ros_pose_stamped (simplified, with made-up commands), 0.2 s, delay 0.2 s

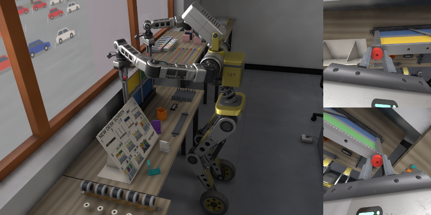R 566 -203 336, 0 0 -100, 72 -69 0, 28. L 556 238 336, 1 0 -100, -25 -97 0, 29. Base. Camera -246 1697 1055, 31 -81 -50, -94 -34 -4
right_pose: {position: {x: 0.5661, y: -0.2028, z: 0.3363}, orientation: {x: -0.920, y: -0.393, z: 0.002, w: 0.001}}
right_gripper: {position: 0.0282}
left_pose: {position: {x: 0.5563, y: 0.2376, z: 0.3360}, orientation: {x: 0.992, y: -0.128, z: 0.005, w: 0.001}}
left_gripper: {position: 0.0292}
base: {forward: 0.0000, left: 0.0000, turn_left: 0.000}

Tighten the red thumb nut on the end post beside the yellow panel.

right_pose: {position: {x: 0.5663, y: -0.2029, z: 0.3365}, orientation: {x: -0.920, y: -0.392, z: 0.002, w: 0.001}}
right_gripper: {position: 0.0382}
left_pose: {position: {x: 0.5562, y: 0.2376, z: 0.3360}, orientation: {x: 0.992, y: -0.125, z: 0.005, w: 0.001}}
left_gripper: {position: 0.0383}
